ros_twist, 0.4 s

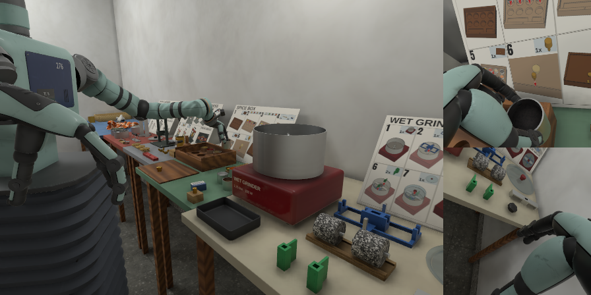R 310 -428 261, 0 0 -100, 100 0 0, 81, tips 13 -10 103, 18 89 104, 3 90 105. L 573 419 123, 35 -13 -93, -34 -94 0, 25, tips 13 -13 104, 13 -63 105, 6 -38 52. Base. Camera 445 -671 364, 10 97 -24, 99 -10 -2

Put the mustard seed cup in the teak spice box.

right_twist: {linear: {x: 0.000, y: 0.000, z: 0.000}, angular: {x: 0.00, y: 0.00, z: 0.00}}
right_gripper: {position: 0.081}
right_thumb: {thumb_x: 0.000, thumb_y: 0.000, thumb_z: 0.000}
right_index: {index_x: 0.000, index_y: 0.000, index_z: 0.000}
right_middle: {middle_x: 0.000, middle_y: 0.000, middle_z: 0.000}
left_twist: {linear: {x: -0.016, y: 0.081, z: -0.068}, angular: {x: 0.00, y: 0.00, z: 0.41}}
left_gripper: {position: 0.010}
left_thumb: {thumb_x: 0.000, thumb_y: 0.000, thumb_z: 0.000}
left_index: {index_x: 0.000, index_y: 0.000, index_z: 0.000}
left_middle: {middle_x: 0.000, middle_y: 0.000, middle_z: 0.000}
cmd_vel: {linear: {x: 0.000, y: 0.000}, angular: {z: 0.000}}
